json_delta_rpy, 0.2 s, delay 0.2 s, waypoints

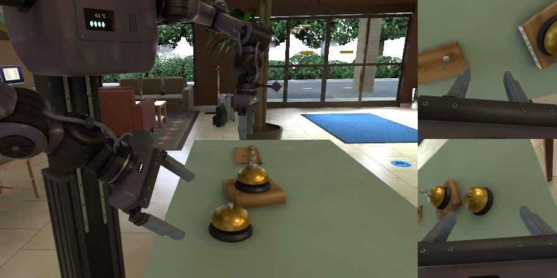R 355 -47 105, 38 66 -65, 45 -74 -49, 110. L 232 369 130, 0 -1 -100, 24 -97 1, 56. Base. Camera 694 -385 352, -61 75 -26, 78 63 -2

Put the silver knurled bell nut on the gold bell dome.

{"right": {"position": {"x": -24.0, "y": 28.2, "z": -42.2}, "rotation": {"roll": -13.1, "pitch": -27.3, "yaw": 24.5}}, "left": {"position": {"x": -41.6, "y": 86.2, "z": -24.8}, "rotation": {"roll": 0.5, "pitch": -0.1, "yaw": 24.1}, "grip": 0.34}, "base": {"forward": 0.4, "left": -0.3, "turn_left": 0.0}}
